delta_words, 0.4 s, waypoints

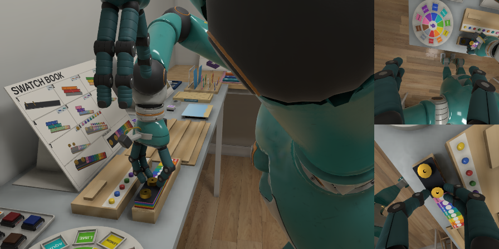R -77 359 591, 0 100 0, -80 0 60, 26, tips 0 -22 145, 12 22 147, -12 21 147. L -71 85 384, 0 100 0, 10 0 99, 126, tips 0 75 145, 12 -74 147, -12 -74 147. Base. Camera 431, 0 36 93, 100 0 0

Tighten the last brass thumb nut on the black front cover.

R away 1 ccw 54 close 1t500500500i500500500m500500500 L right 0 tipaway 0 B500500500
